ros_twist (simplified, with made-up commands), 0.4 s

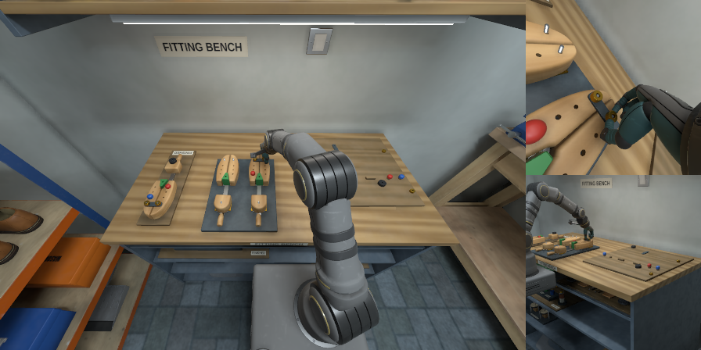R 590 152 57, -2 0 -100, 98 21 -2, 6, tips 14 25 90, 15 52 91, 5 37 57. Base. Head 0 49. Camera 17 159 622, 65 0 -76, 0 -100 0

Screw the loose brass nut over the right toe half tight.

twist: {linear: {x: -0.002, y: -0.003, z: 0.005}, angular: {x: -0.01, y: -0.02, z: -1.78}}
gripper: {position: 0.000}
thumb: {thumb_x: 0.001, thumb_y: 0.005, thumb_z: -0.003}
index: {index_x: 0.001, index_y: -0.005, index_z: -0.003}
middle: {middle_x: 0.000, middle_y: 0.000, middle_z: -0.006}
cmd_vel: {linear: {x: 0.000, y: 0.000}, angular: {z: 0.000}}
head: {pan: 0.00, tilt: 0.00}
